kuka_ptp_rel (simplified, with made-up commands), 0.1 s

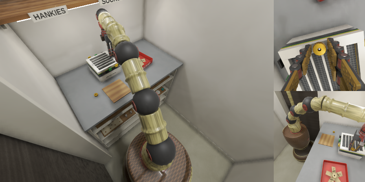R joints 16 48 5 40 0 86 -94, 793 -222 944, 0 0 -100, -98 20 0, 34. Torso joints 29. Base. Camera 36 141 1513, 45 -39 -80, -65 -76 0

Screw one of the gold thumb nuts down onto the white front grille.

GRIP(16.0)
